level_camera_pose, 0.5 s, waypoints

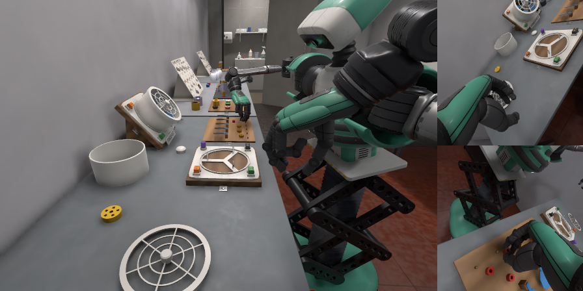R 116 351 1037, -1 100 -1, 44 -1 -90, 3, tips 14 38 124, 24 59 126, 6 54 124, -10 41 60, -21 40 54. L 124 188 314, 0 100 1, 87 0 -49, 24, tips 15 -27 124, 24 -67 125, 6 -66 125, -10 -41 66, -21 -39 60. Camera 1237, -1 43 90, 100 1 0
R529588509499600499544499410003t500500500i500500500m500500500r500500500l500500500 L531547329500600501587500451024t500500500i500500500m500500500r500500500l500500500

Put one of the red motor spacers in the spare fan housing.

R529582509499600499544499410000t502504499i498494498m501501501r499502497l500500498 Lt500501500
